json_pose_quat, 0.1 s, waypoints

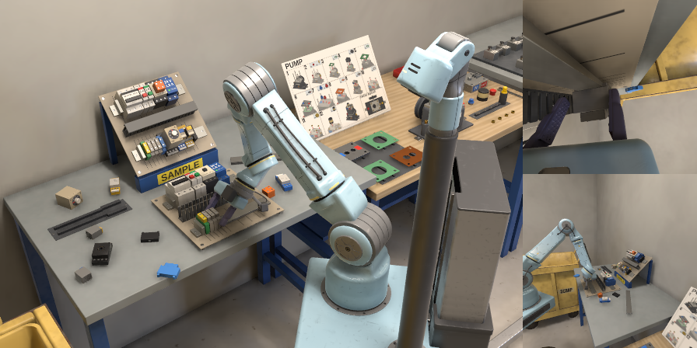R 431 -191 39, 47 48 -74, -72 70 0, 62. Base. Camera 60 1122 1089, 16 -82 -55, -98 -18 -3
{"arm": {"position": [0.431, -0.191, 0.039], "rotation": [0.332, -0.363, 0.859, 0.140], "gripper": 0.062}, "base": [0.000, 0.000, 0.000]}

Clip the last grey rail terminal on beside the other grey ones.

{"arm": {"position": [0.421, -0.193, 0.059], "rotation": [0.331, -0.369, 0.857, 0.139]}}
